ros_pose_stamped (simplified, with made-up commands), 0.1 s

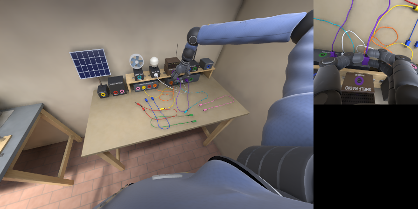R 803 -397 1014, 21 4 -98, -12 99 1, 8, tips 0 -17 159, 15 12 159, -15 16 161. Base. Head -15 49. Camera 130 -29 1561, 63 -16 -76, -26 -97 0
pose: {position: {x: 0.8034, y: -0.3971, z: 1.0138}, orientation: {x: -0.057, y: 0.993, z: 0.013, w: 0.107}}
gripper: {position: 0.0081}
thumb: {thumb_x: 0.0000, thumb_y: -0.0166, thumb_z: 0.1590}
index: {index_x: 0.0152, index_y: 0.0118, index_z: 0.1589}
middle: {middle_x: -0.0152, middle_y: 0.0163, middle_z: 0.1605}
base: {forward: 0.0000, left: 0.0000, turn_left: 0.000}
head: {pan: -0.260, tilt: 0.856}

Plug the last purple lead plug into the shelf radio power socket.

pose: {position: {x: 0.8477, y: -0.4023, z: 1.0115}, orientation: {x: -0.051, y: 0.993, z: 0.008, w: 0.110}}
gripper: {position: 0.0000}
thumb: {thumb_x: 0.0000, thumb_y: 0.0094, thumb_z: 0.1400}
index: {index_x: 0.0152, index_y: -0.0072, index_z: 0.1469}
middle: {middle_x: -0.0152, middle_y: -0.0077, middle_z: 0.1465}
